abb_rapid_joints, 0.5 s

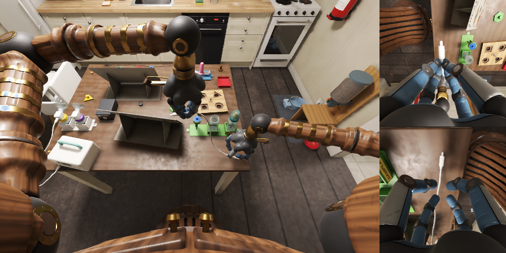R joints 68 73 -124 121 61 -64 -74, 475 -244 102, -1 17 -98, -70 70 13, 36, tips 0 -31 178, 25 0 178, 0 25 178, -24 0 178. L joints 30 88 -82 127 -87 98 143, 481 15 450, 0 1 -100, 71 71 0, 0, tips 0 7 182, 10 -3 183, -1 -10 182, -11 -1 182. Torso joints 588. Base. Head 0 57. Camera 107 -2 939, 54 0 -84, 0 -100 0
T_ROB_R: MoveAbsJ [68.4,72.8,-124.0,120.8,61.5,-63.5,-73.6], vmax, fine, tool0;
T_ROB_R: g_MoveTo 36.0;
T_ROB_R: Set_thumb [0.0,-30.7,178.2];
T_ROB_R: Set_index [24.7,-0.2,177.8];
T_ROB_R: Set_middle [0.2,24.9,177.8];
T_ROB_R: Set_ring [-24.5,0.0,177.9];
T_ROB_L: MoveAbsJ [29.6,88.4,-82.0,127.2,-86.5,97.7,142.6], vmax, fine, tool0;
T_ROB_L: g_MoveTo 0.0;
T_ROB_L: Set_thumb [0.0,7.3,181.9];
T_ROB_L: Set_index [9.6,-2.5,183.1];
T_ROB_L: Set_middle [-1.2,-9.8,182.4];
T_ROB_L: Set_ring [-10.9,-0.6,181.7];
Set_torso [588.0];
Set_base [0.0,0.0,0.0];
Set_head [0.0,57.2];

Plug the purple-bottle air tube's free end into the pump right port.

T_ROB_R: MoveAbsJ [68.2,69.7,-126.5,116.9,58.5,-61.2,-74.0], vmax, fine, tool0;
T_ROB_R: g_MoveTo 30.5;
T_ROB_R: Set_thumb [0.0,-25.9,178.7];
T_ROB_R: Set_index [25.2,-0.2,178.6];
T_ROB_R: Set_middle [0.2,25.0,178.7];
T_ROB_R: Set_ring [-25.5,0.0,178.8];
T_ROB_L: MoveAbsJ [25.0,94.1,-81.2,123.7,-81.8,94.9,143.7], vmax, fine, tool0;
T_ROB_L: Set_thumb [0.0,-23.9,161.5];
T_ROB_L: Set_index [-35.2,-0.3,150.2];
T_ROB_L: Set_middle [-0.1,33.1,150.4];
T_ROB_L: Set_ring [31.0,0.4,149.8];
Set_torso [586.8];
Set_base [0.0,0.2,0.0];
Set_head [-0.1,57.3];
